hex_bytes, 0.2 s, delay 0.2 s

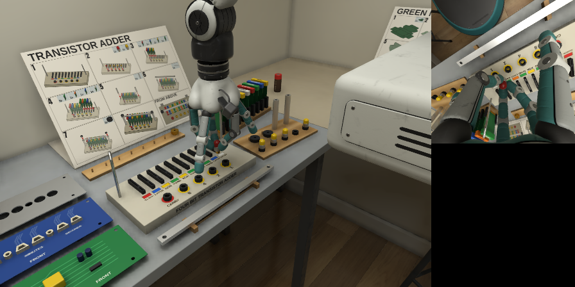R -10 342 592, 1 100 1, -78 0 62, 9, tips 0 -12 146, 93 -30 144, 7 10 147, -8 11 146, -93 -30 144. Base. Camera 441, -2 50 86, 100 4 0

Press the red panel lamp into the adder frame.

A4B84580C8047FE876FFF800800800800800800800800800800800800800800800800800800
